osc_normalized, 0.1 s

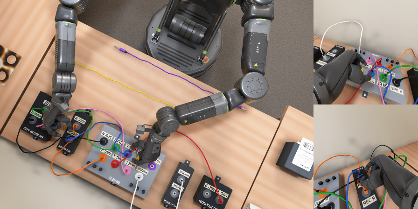R 812 -216 110, 43 50 -75, 76 -65 0, 19, tips 13 22 124, 15 68 125, 6 43 74, -10 40 66, -22 40 58. L 762 66 116, 36 -55 -76, -82 -57 2, 17, tips 15 -25 124, 15 -71 125, 7 -44 72, -10 -41 65, -22 -39 59. Base. Camera 659 100 1150, -10 -4 -99, -44 90 1

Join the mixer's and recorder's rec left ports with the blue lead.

[-0.138, -0.033, 0.112, -0.107, 0.043, 0.038, 0.63, 0.007, 0.018, 0.001, 0.000, 0.000, 0.000, 0.000, 0.000, 0.000, 0.000, 0.000, 0.000, 0.000, 0.000, 0.000, -0.118, 0.083, 0.118, 0.119, 0.027, -0.039, 0.67, 0.000, 0.000, 0.000, 0.000, 0.000, 0.000, 0.000, 0.000, 0.000, 0.000, 0.006, 0.006, 0.000, 0.000, 0.000, 0.000, 0.000, 0.000]
